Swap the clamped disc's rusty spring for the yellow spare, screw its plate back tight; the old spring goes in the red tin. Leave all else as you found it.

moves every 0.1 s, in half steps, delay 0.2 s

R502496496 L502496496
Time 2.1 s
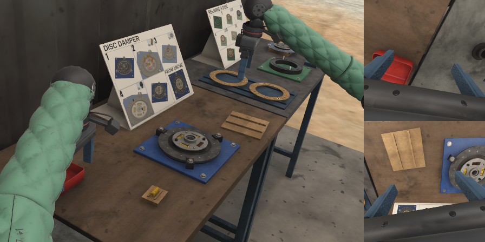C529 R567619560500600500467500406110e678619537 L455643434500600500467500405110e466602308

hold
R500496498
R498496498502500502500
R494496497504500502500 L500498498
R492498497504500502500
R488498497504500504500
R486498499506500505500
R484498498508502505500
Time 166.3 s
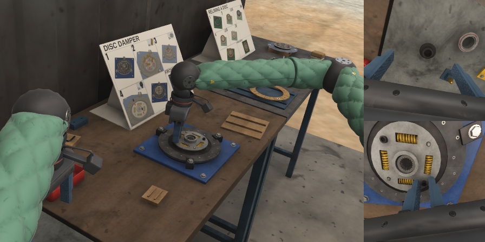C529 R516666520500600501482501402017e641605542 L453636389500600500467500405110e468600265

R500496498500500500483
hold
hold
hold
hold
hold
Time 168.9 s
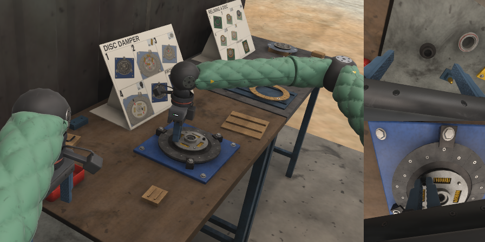C529 R515666520500600500546500589009e641603542 L453636389500600500467500405110e468601265

R502498496500614500500e486496501
R502498496500610500500
R502498496500612500500e484490498
R502498496500614500500
R502498496500614500500
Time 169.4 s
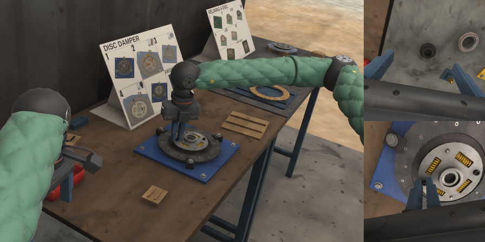C529 R515666520500600500600500505009e641603542 L453635389500600500467500405110e468600265

R502498496500614500500
R502498496500590500510e484496500
R502498496500542500508
hold
R502496498
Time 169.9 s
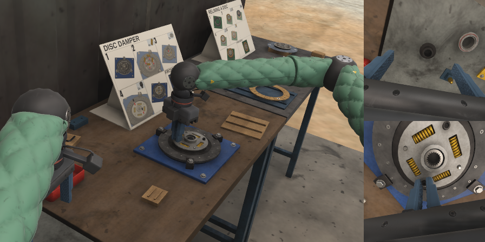C529 R516666520500600501565501424019e640603542 L453635389500600500467500405110e468600265

R500494498500476500500
R500494498500432500500
R502496498500402498500e486498501
R502498498500392498500
R500496496500392500500
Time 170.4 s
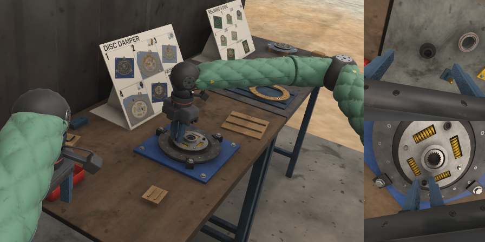C529 R516666520500600500585500447017e640603542 L453636389500600500467500405110e468600265

R500496496500394500500e484496498
R502496498500392500500
R502494498500392500500
R502496498500390500500
R500496498500390500500e486498501
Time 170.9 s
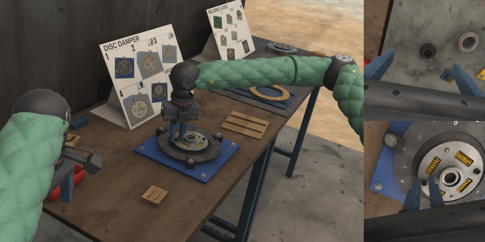C529 R516667520500600500591500542017e640603542 L453636389500600500467500405110e468600265

R500496498500392500500
R500496496500394500500
R502498496500392500500e486496499
R502496498500390500500
R500494498500394500500
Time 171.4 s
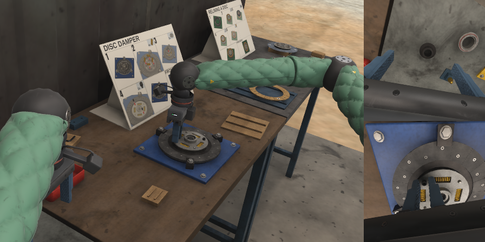C529 R516667520500600500512500599017e640604542 L453636389500600500467500405110e468600265

R502496498500392500500
R502498498500390500500e488500501
R502496498500392500500
R500496496500392500500
R502498496500392500500e484496498
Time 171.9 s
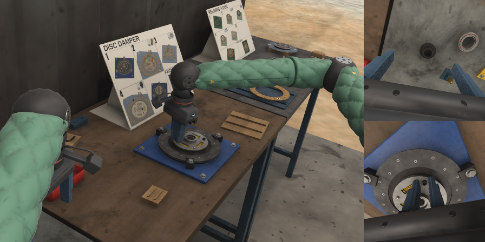C529 R516666520500600500423500564017e640604542 L453635389500600500467500405110e468600265

R500496498500392500500
R500494498500392500500
R502496498500390498500
R502496498500392500500e484500500
R502498498500390500500
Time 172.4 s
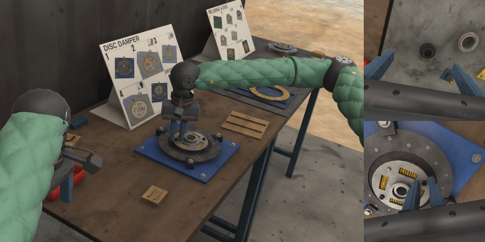C529 R515666520500600500402500479017e640604542 L453635389500600500467500405110e468601265

R502496498500390500500
R502496496500414500500e484496498
R500496496500458500500
hold
hold
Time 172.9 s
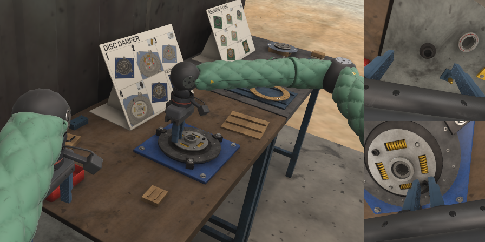C529 R516667520500600500463500407017e640604542 L453636389500600500467500405110e468601265

R502496498
hold
hold
R502496498
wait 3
R502496496502500500483
hold
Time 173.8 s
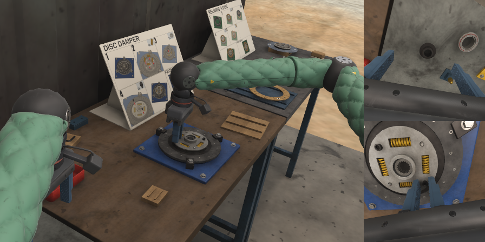C529 R516666520500600500464500407017e641604542 L453636389500600500467500405110e468601265

R502496498500500500500
hold
hold
hold
R500496498500526500500
R500496498500570500500
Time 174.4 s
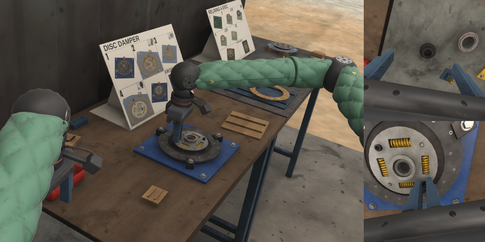C529 R516666520500600500464500407009e641604542 L453636389500600500467500405110e468601265

R500496498502602500500
R500496498502610500500e486496501
R502496500502614500500
R502496500500614502500
R502496500500614502500e486494499
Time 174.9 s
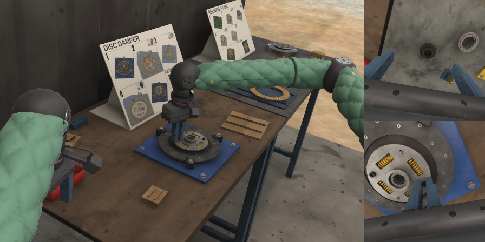C529 R516666520501600500410501456009e640604542 L453635389500600500467500405110e468600265

R502496500502616500500
R504496500502614500500
R504496500502614500500
R504496498500614500500e486498501
R504496498500614498500
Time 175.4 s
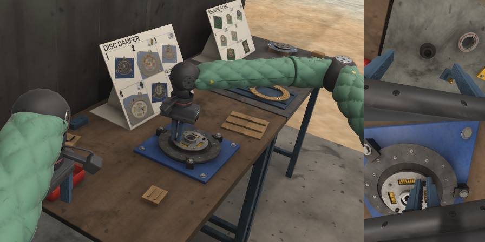C529 R515667520499600500417500555009e641605542 L453636389500600500467500405110e468600265

R504496498500614498500e482490498
R506496499500612498500
R506496499500614500500
R506496497500614498500
R506496497500616498500e482494500
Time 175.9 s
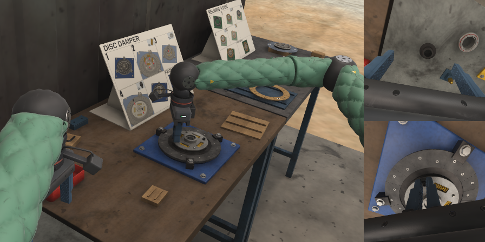C529 R515667520500600500505500600009e641604542 L453636389500600500467500405110e468601265

R506496497500614498500
R506496497500614498500
R504496496500614498500e482498500
R505496494500614498500
R505496494500614500500e484490498
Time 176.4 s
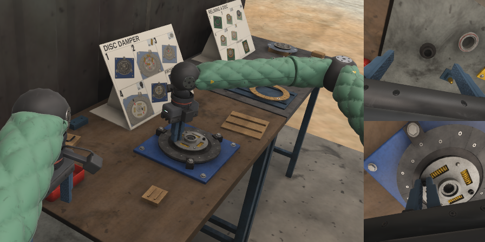C529 R515667520499600500589500545009e641604542 L453636389500600500467500405110e468600265

R505496494500616500500
R505496494498614500500
R503496494498590500510
R503496494498546500508
hold
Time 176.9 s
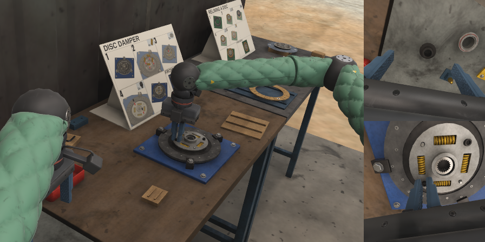C529 R516667520500600501585501447009e641603542 L453635389500600500467500405110e468600265

hold
R502496498500476498500
R502496498500432498500e484496500
R500496498500400500500
R500496498500390500500e484494498
